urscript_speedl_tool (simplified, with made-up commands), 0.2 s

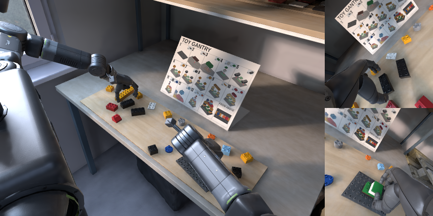R 139 644 500, -3 100 6, 81 -1 59, 15, tips 17 25 107, 18 67 108, 6 44 67, -10 41 59, -22 40 54. L -169 647 877, 0 100 0, -83 0 -56, 71, tips 15 -4 124, 24 -90 125, 7 -90 125, -10 -40 66, -22 -39 59. Base. Camera 705, 0 63 78, 100 0 0

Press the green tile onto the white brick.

right: speedl(in_tool([0.000, 0.001, -0.002, 0.00, 0.00, 0.00]), a=5)
right: rq_move(210)
right: set_thumb([0.001, -0.017, 0.004])
right: set_index([-0.001, 0.029, 0.004])
right: set_middle([0.000, 0.000, 0.000])
right: set_ring([0.000, 0.000, 0.000])
right: set_little([0.000, 0.000, 0.000])
left: speedl(in_tool([0.000, 0.000, 0.000, 0.00, 0.00, 0.00]), a=5)
left: rq_move(68)
left: set_thumb([0.000, 0.000, 0.000])
left: set_index([0.000, 0.000, 0.000])
left: set_middle([0.000, 0.000, 0.000])
left: set_ring([0.000, 0.000, 0.000])
left: set_little([0.000, 0.000, 0.000])
set_base([0.000, 0.000, 0.00])
